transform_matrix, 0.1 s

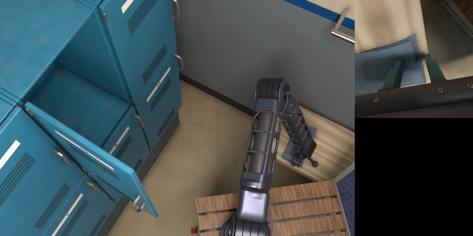R -254 -482 487, -1 -2 -100, 62 78 -2, 44. Camera 342 80 2565, 0 -40 -92, -99 12 -5
matrix: -0.784 0.621 -0.007 -0.254 0.621 0.784 -0.019 -0.482 -0.006 -0.019 -1.000 0.487; gripper: 0.044

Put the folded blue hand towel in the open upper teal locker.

matrix: -0.784 0.620 -0.024 -0.245 0.621 0.783 -0.032 -0.470 -0.001 -0.040 -0.999 0.475
